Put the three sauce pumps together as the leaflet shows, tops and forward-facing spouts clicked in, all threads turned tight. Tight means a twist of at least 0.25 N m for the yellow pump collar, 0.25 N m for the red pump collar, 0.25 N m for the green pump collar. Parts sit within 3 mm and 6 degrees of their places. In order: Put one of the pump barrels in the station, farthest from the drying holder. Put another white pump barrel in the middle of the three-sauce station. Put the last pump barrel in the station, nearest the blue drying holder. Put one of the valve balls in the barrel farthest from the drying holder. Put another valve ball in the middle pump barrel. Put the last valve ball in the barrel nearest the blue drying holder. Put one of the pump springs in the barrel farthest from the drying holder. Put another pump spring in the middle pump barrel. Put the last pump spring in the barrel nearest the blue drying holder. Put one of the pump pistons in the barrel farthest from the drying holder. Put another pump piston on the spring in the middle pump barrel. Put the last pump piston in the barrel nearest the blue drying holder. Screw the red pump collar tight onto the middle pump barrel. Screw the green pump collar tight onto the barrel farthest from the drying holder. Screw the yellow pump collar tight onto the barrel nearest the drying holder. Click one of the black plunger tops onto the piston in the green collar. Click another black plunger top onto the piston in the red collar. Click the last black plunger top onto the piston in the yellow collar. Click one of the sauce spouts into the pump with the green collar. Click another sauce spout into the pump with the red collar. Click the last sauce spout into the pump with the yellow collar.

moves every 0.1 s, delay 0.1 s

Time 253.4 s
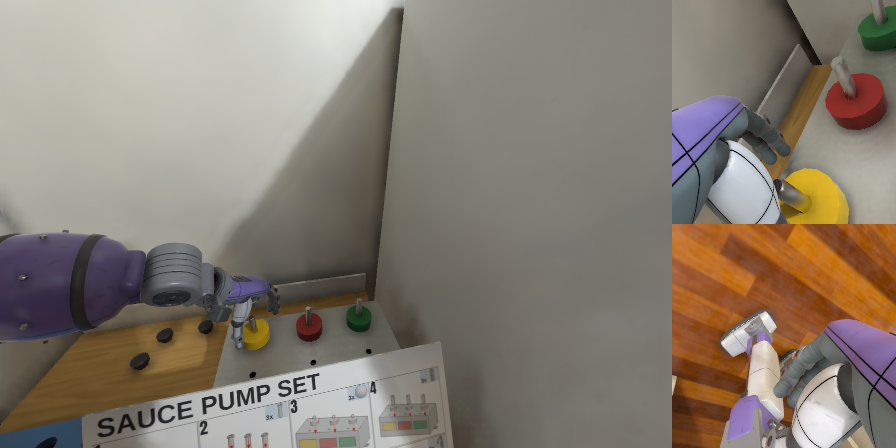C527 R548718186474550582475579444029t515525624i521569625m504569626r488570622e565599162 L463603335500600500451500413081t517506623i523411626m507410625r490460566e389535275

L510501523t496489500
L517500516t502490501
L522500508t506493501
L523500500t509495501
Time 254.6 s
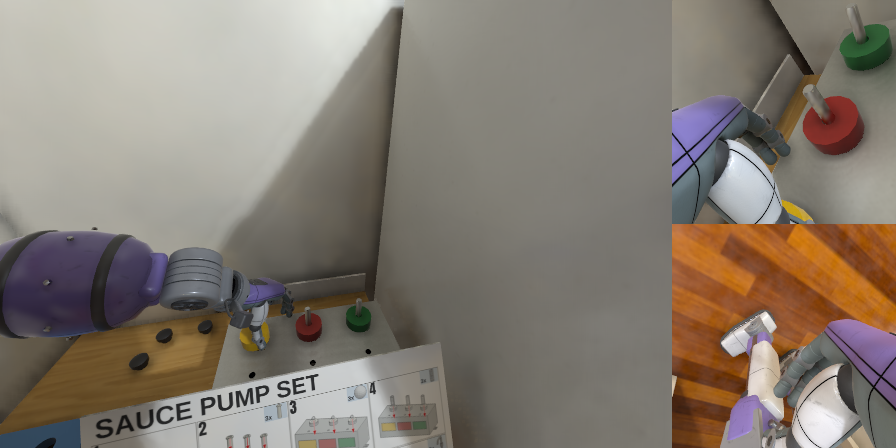C527 R548718186474550582475579444029t515525624i521569625m504569626r488570622e565599162 L471603331500600500451500413072t525497624i523411626m507410625r490460566e393534280

L478501509t492503500
L483501516t490498500
L491501522t490494501
L499501524t492490501e509494513
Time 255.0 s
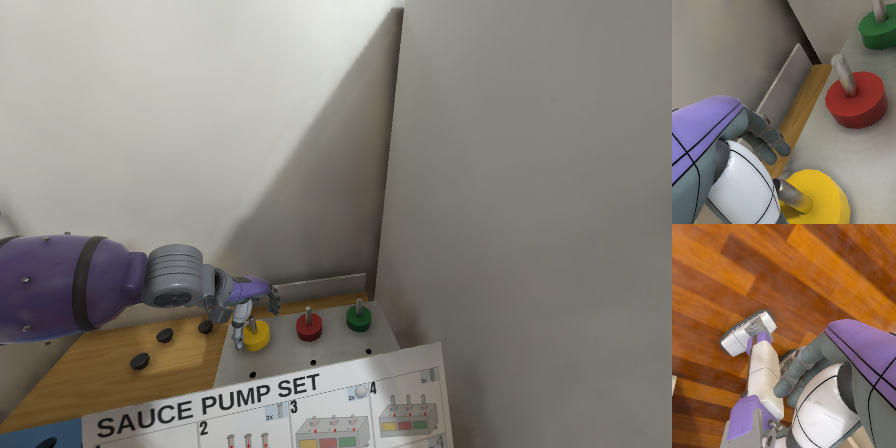C527 R548718186474550582475579444029t515525624i521569625m504569626r488570622e565599162 L463604335500600500451500413081t516507623i523411626m507410625r490460566e389536275

L509501522t497488501e513492518
L516500516t502487501
L522500508t507488501
L524500500t510491501
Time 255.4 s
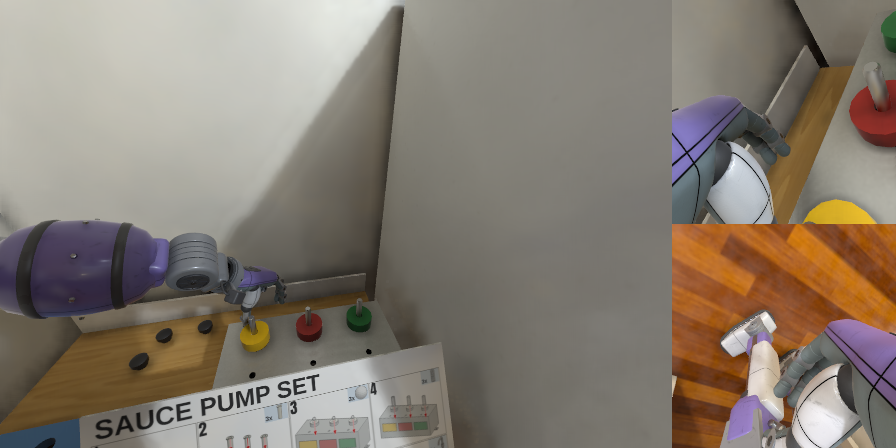C527 R548718186474551582475579444029t515525624i521569625m504569626r488570622e565599161 L467603343500600500450500413071t504496623i523411626m507410625r490460566e394533281

L522501491t512497501
L517502483t513503501
L508502478t511508501
L500503475t507511501
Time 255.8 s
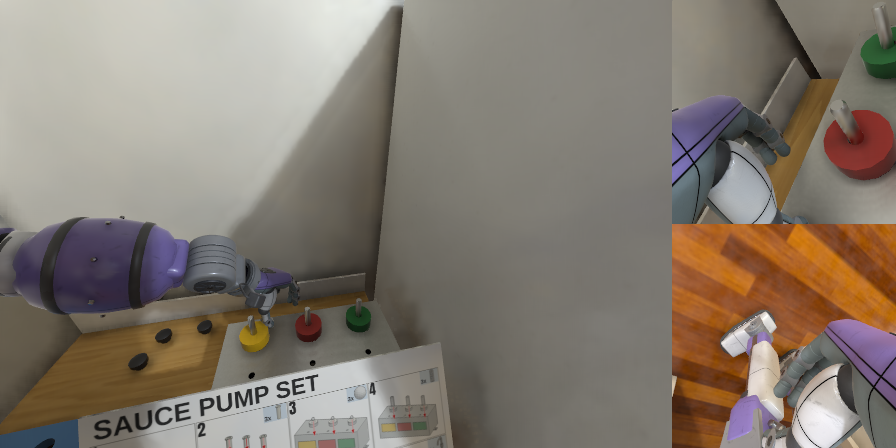C527 R548718186474551582475579444029t515525624i521569625m504569626r488570622e565599161 L474603339500600500450500413059t516484624i523411626m507410625r490460566e398533285

L490502479t502513500
L483502482t497513500
L474502483t494512499
L469501483500498500500t492509499
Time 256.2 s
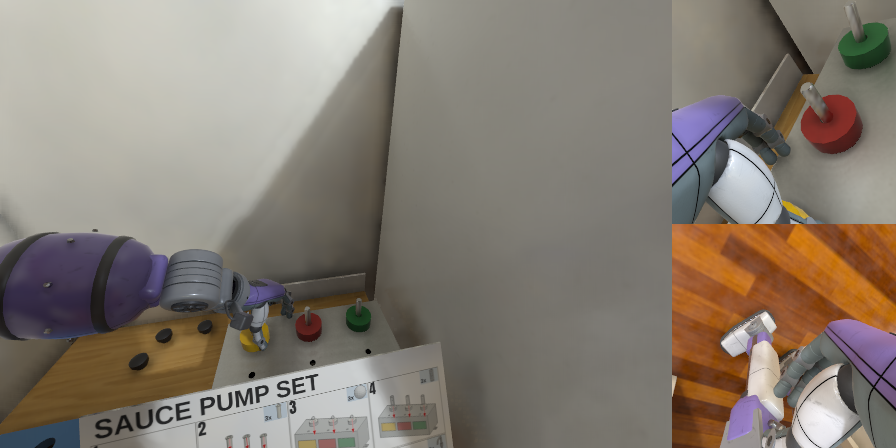C527 R548718186474550582475579444029t515525624i521569625m504569626r488570622e565599161 L470604331500600500451500413070t525495625i523411626m507410625r490460566e393535280

L478500489500488500500t491504499e488502482
L491500495499477500500t495497500
L500500500499471500500t497495501
L501501501500472500500
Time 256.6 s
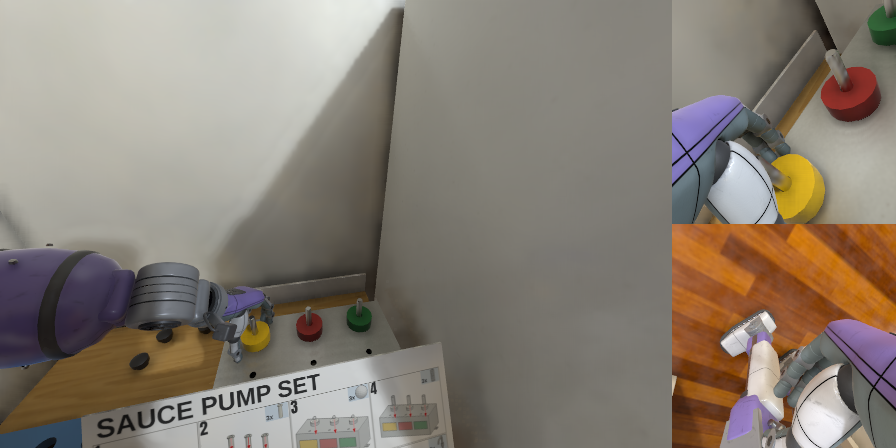C527 R548718186474550582475579444029t515525624i521569625m504569626r488570622e565599162 L463604327501600500471500404074t515499624i523411626m507410625r490460566e388536273

L500500500500482501500
Lt500499500
hold
hold
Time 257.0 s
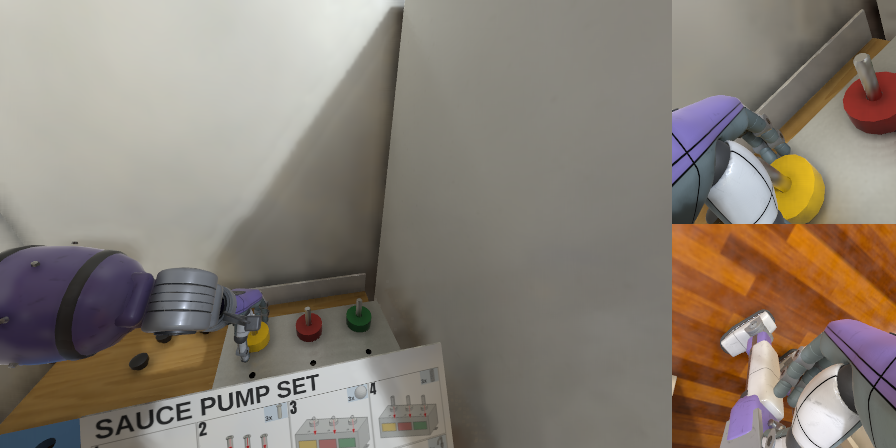C527 R548718186474551582475579444029t515525624i521569625m504569626r488570622e565599162 L463604327500600500493500400070t515496624i523411626m507410625r490460566e391536278

Lt500498500i500501500m500503500
Lt500496500i500503500m500505500
Lt500495500m500505500
Lt500496500i500504500m500505500
Lt500496500i500503500m500505500
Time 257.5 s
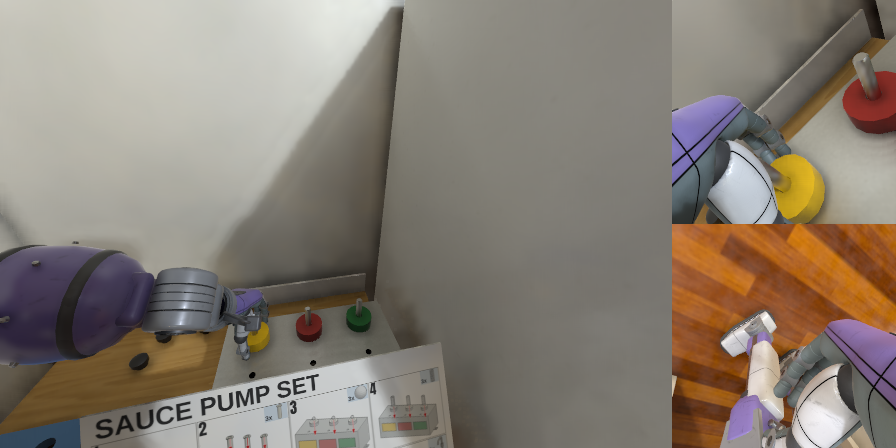C527 R548718186474551582475579444029t515525624i521569625m504569626r488570622e565599162 L463604327500600499492499400063t515492624i523413626m507415625r490460566e392536278

Lt500496500i500504500m500505500
Lt500496500i500504500m500505500
Lt500496500i500504500m499500500
Lt500496500i500504500m500499500
